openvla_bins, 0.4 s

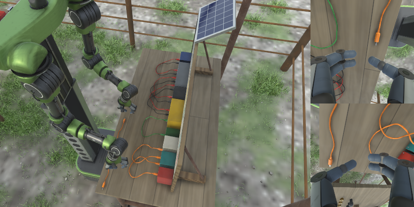R -213 380 1315, 19 60 78, 95 -31 1, 24, tips 0 -21 130, 12 20 131, -12 20 130. L -186 59 1561, 17 61 78, -97 -6 25, 25, tips 0 22 129, 12 -20 130, -12 -20 130. Base. Camera 2248, 0 -56 -83

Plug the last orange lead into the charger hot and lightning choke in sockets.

80 173 121 136 150 181 49 128 128 128 128 128 128 128 128 128 109 145 124 129 118 135 50 128 128 128 128 128 128 128 128 128 128 128 128
